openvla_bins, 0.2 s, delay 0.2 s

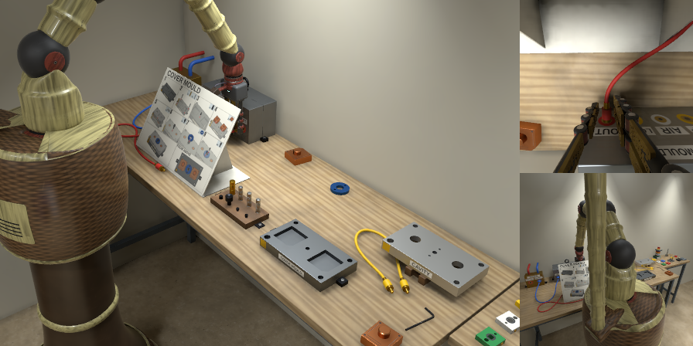R -85 -167 2143, 3 83 56, -66 -41 63, 30. Base. Camera 1058, 2 -85 -53

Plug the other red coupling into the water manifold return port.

127 110 115 128 129 129 57 128 128 128
